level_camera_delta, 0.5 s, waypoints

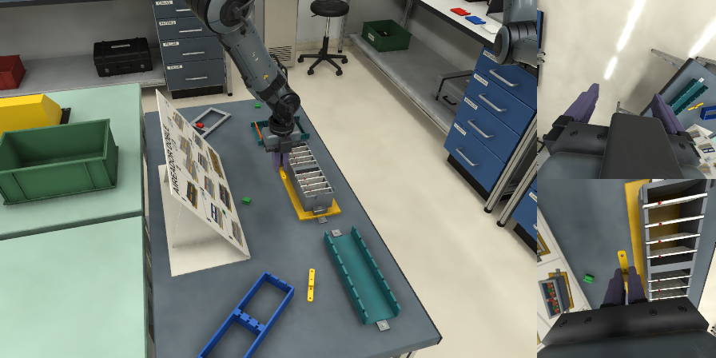R 40 695 822, 0 100 0, 96 0 28, 11. L 588 477 587, 0 100 0, -83 0 -55, 94. Base. Camera 1631, 1 67 74, 100 -1 0

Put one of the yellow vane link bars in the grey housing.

R538479566500503500489 L500500500 B500500500
